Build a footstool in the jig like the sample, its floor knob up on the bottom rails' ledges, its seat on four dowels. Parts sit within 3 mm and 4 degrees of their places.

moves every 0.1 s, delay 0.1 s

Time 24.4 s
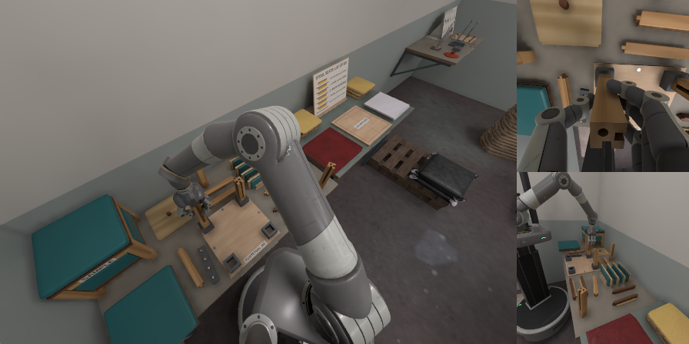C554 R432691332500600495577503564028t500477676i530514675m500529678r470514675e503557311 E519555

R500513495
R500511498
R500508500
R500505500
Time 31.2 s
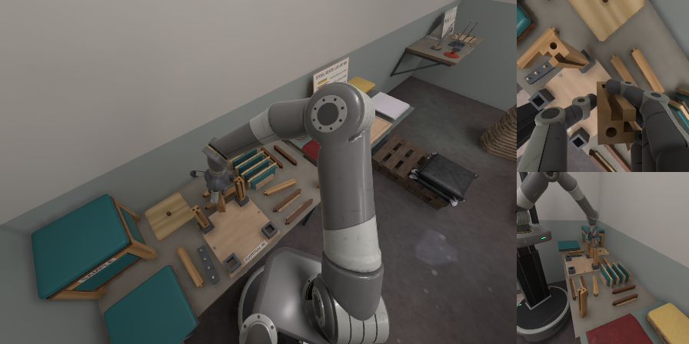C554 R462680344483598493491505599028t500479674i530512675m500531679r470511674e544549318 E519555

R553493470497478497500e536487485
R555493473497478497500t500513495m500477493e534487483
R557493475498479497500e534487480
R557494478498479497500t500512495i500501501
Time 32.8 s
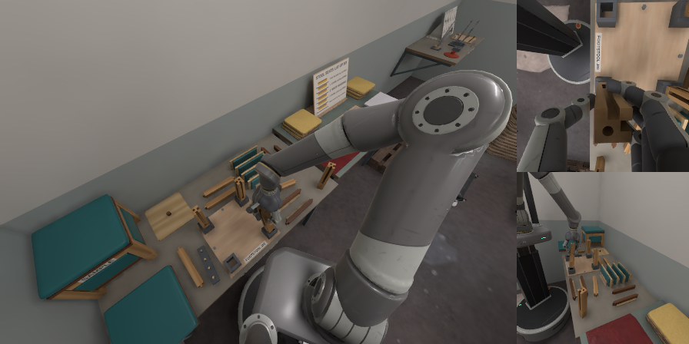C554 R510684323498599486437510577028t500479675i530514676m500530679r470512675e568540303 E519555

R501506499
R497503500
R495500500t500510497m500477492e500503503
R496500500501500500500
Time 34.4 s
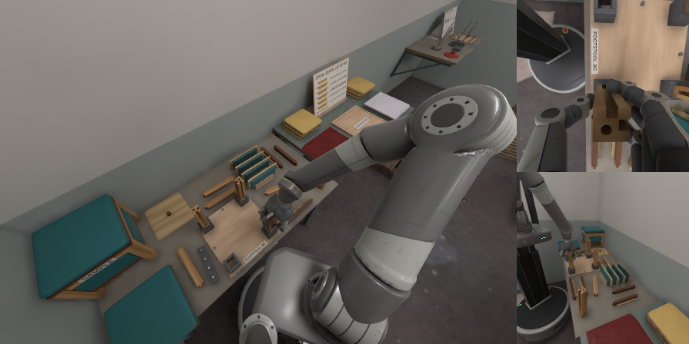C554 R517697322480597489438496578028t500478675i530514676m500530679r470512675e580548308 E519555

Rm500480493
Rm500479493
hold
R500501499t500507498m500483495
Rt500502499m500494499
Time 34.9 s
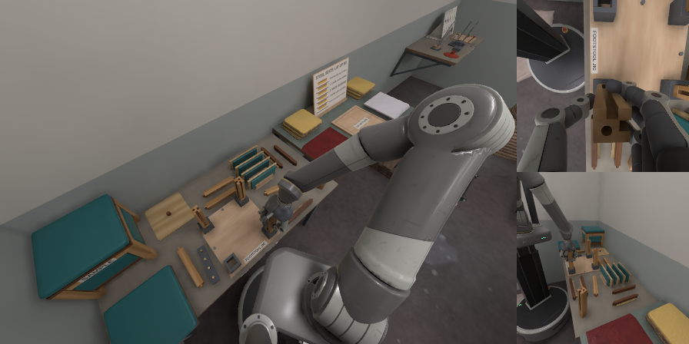C554 R516697322480597489438496578031t500477675i530514676m500531679r470514675e580548308 E519555

R500500499t500499500i500501500m500501500r500501500
Rt500498500i500503500m500502500r500502500
Rt500497500i500504500m500503500r500504500
Rt500496500i500505500m500504500r500505500
Rt500487500i500517502m500511499r500517502
R501499500t500480500i500525502m500518499r500525502
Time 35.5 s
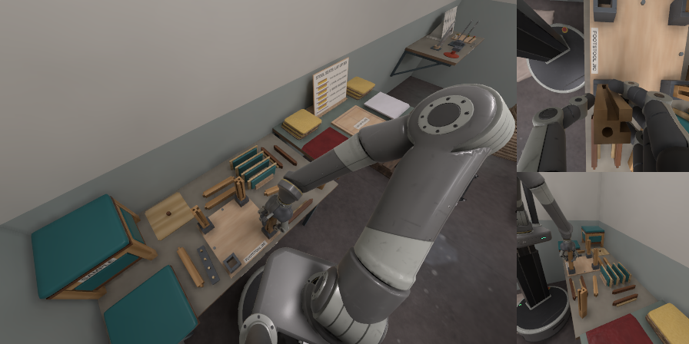C554 R516697322480598489438496578041t500472676i530521676m500536679r470520676e580548308 E519555

R500498500t500478500i500526502m500518499r500526502
R500492500m500510500r500519501
R500483500m500501500
R500471500t500496500m500496500
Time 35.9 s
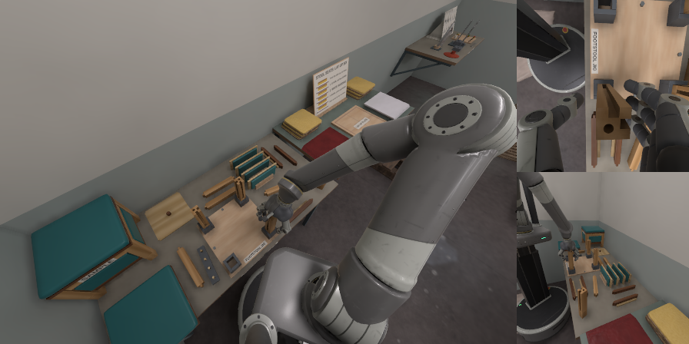C554 R517694322481598490438496578076t500452676i530546678m500551678r470546678e582545304 E519555

R501461501i500502500
R505452504500504500500e503473454
R511450508500510499500e485465445
R522467519500522499500e478472455
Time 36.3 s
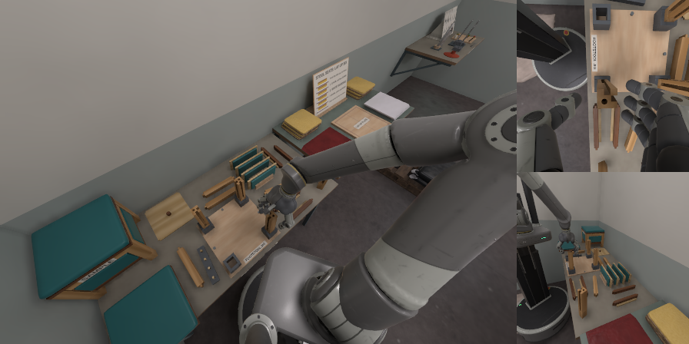C554 R520672325481598493447496585074t500451676i530547678m500548678r470547678e580533284 E519555

R533487531500534498500
R541497538500539498500
R542500538500540497500
R541501535499541496500
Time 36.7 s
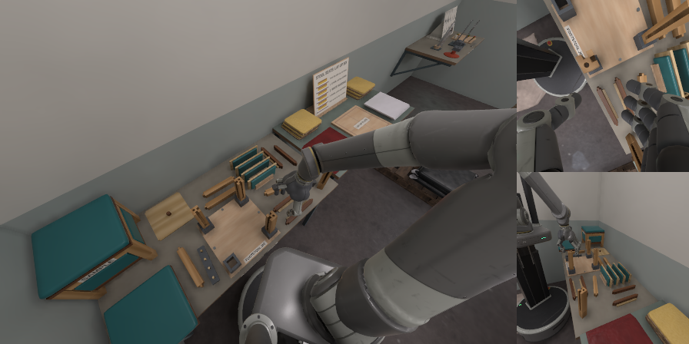C554 R535671339483598502496497600074t500451676i530547678m500548678r470547678e575529278 E519555

R540501536499541496500
R541502538499540496500
R542502538499540497500
R542501537499540497500e501508519
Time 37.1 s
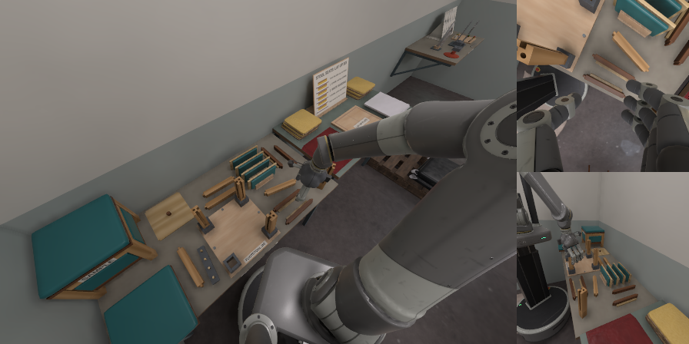C554 R554672355490599507555499584074t500451676i530547678m500548678r470547678e573531284 E519555

R541501537498540497500e502510521
R541501538498541497500e501513524
R541502538497541497500
R541501538497540498500
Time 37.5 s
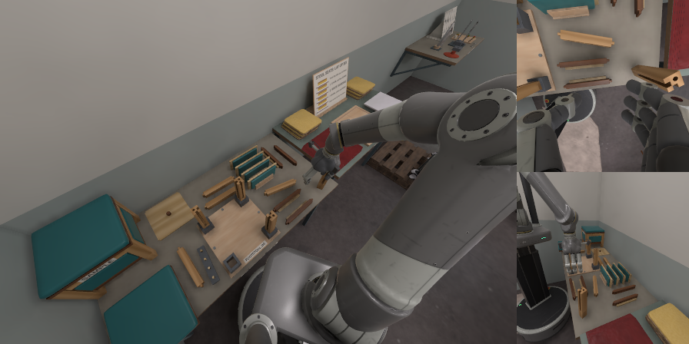C554 R572672371498600506593500536074t500451676i530547678m500548678r470547678e575536294 E519555

R541501538497540499500
R541502537498539500500
R539502536498537500500
R532501529498531500500
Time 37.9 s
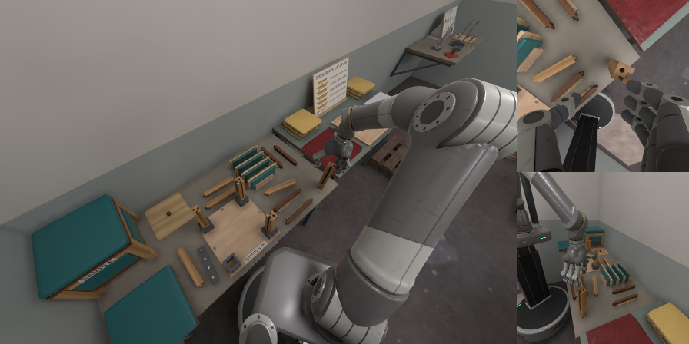C554 R590673388500600501597501477074t500451676i530547678m500548678r470547678e578546307 E519555

R523501521499522500500
R512501511500511499500
hold
hold
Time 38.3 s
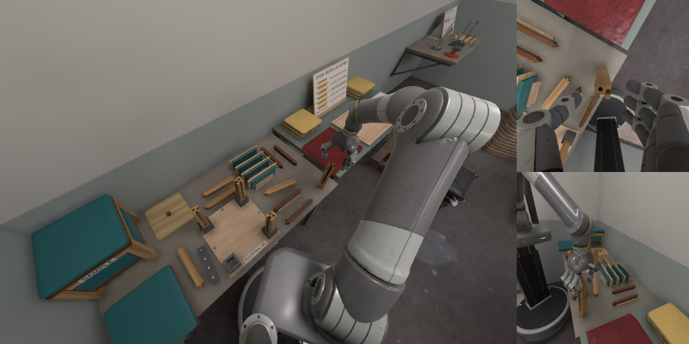C554 R597673393500600500590500457074t500451676i530548678m500548678r470547678e578551312 E519555

hold
R500509500500500500500t500503500i500497500m500497500r500497500e505504502
R500519500t500512500i500488500m500488500r500488500
R501529501m500488500
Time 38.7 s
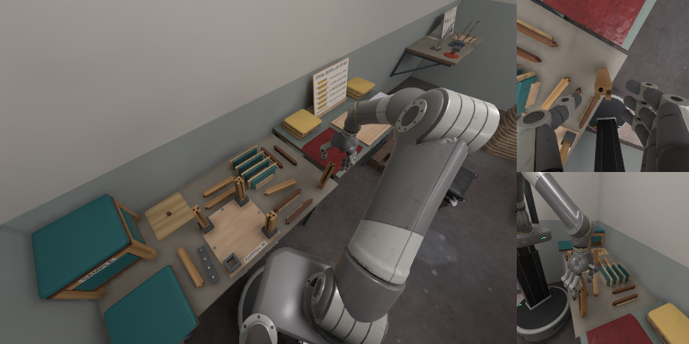C554 R596677393500600500590500457068t500453676i530544678m500545678r470544678e580553313 E519555

R500535500t500512500i500488500m500488500r500488500
R500537500501500500500t500512500i500488500m500488500r500488500
R500535500t500512500i500488500m500488500r500488500
R500529500t500512500i500488500m500488500r500488500
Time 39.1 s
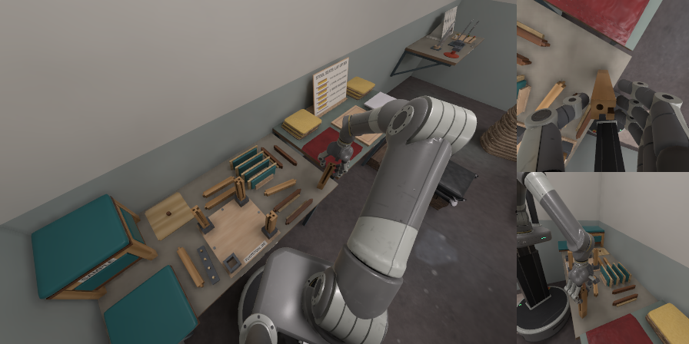C554 R596693393500600500590500457039t500468676i530529678m500529678r470529678e582560319 E519555

R500522500i500494500m500494500r500494500
R500515500t500508498i500496499m500496499r500497499
R500512499t500517493i500493497m500489496r500493497
Rt500527488i500488495m500483494r500488495
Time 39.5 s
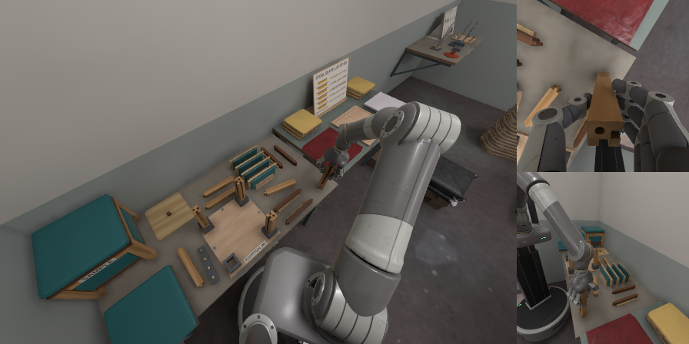C554 R596700394500600500590500457029t500474675i530521677m500527679r470521677e583564322 E519555

Ri500489496m500482494
Rt500524490i500490497m500476492r500491497
Rt500520492m500471492
R499502500500500501500m500470491r500496499
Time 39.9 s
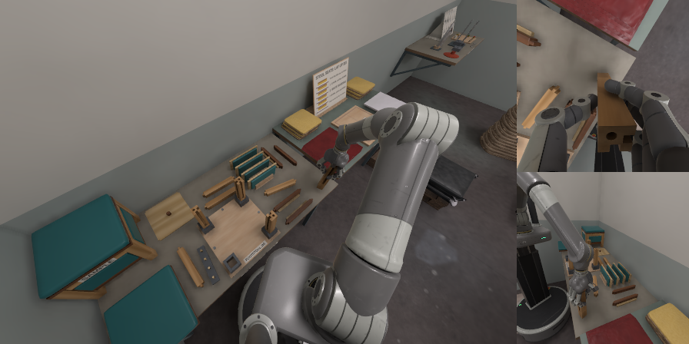C554 R597701394501600500590500457027t500481673i530508673m500532679r470509673e582564322 E519555

Rr500498500
Rt500516493i500500501m500472492r500500501
Rt500515494i500501501m500474493r500501501
R499500499t500513495i500502501m500476494r500502501
R498490499500499501500t500512496i500502501r500502501
R495478500500497501500t500512496i500503501m500475493r500502501
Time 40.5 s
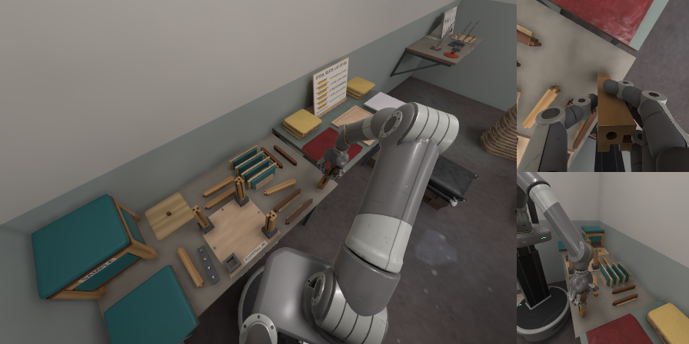C554 R596700393500600500590500457028t500481674i530509674m500532679r470509674e582563321 E519555

R480466500500489501500t500511496r500502501e495480487
R462464497499481501500t500511496m500478494r500502501e490477486
R449473494499474501500t500510496i500502500m500480494
R441485492498469502500t500509497i500502501r500502501
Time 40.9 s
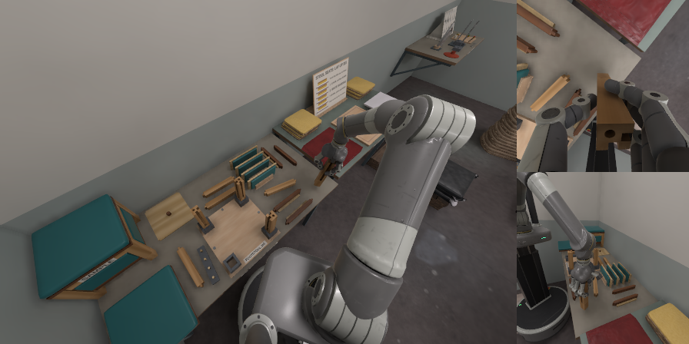C554 R585687393499600500597501476028t500480674i530511674m500531679r470511675e578554316 E519555

R439492487498467502500m500478494
R440494483498467501500m500476493
R441494478498468501500
R442494475498468501500t500509497i500501500m500482495r500501500e486491495
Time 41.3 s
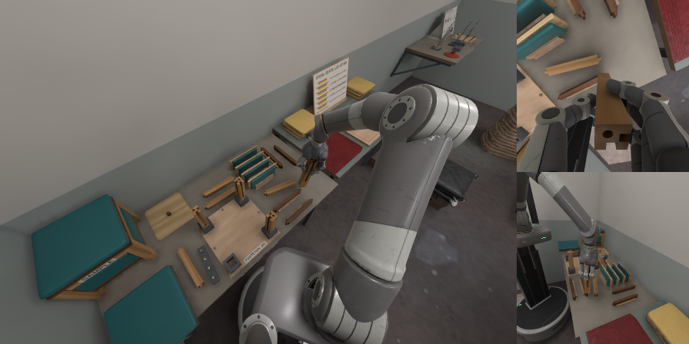C554 R555683385498600496595503532028t500478675i530513675m500530679r470513675e570549314 E519555

R444495472498469501500
R447494469498470501500t500509497r500502500
R447494465497470500500m500481494
R449495463497471500500m500479493
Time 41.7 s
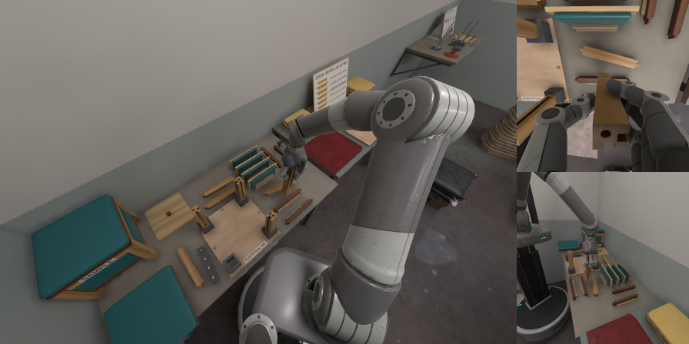C554 R531681371501600493569505572029t500478675i530514675m500530679r470514675e562544311 E519555

R451496460498472500500
R454495458498472500500t500510496r500499500e485492492
R455495456498473500500
R457495455498474500500t500511496
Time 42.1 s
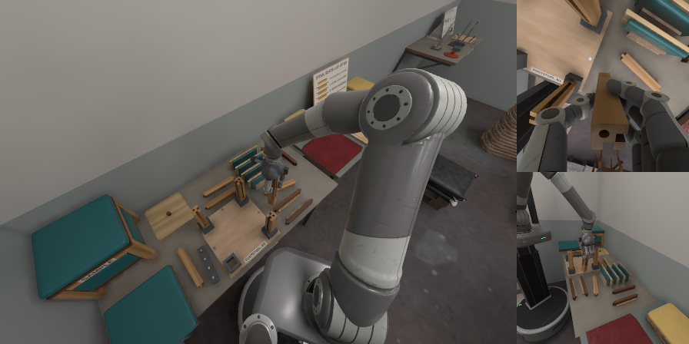C554 R513679355504600492538506592029t500477675i530514675m500529679r470514675e554540307 E519555

R458495453498475499500i500499500
R460495451498475499500
R461496450498476499500
R463496450498476499500e481497495
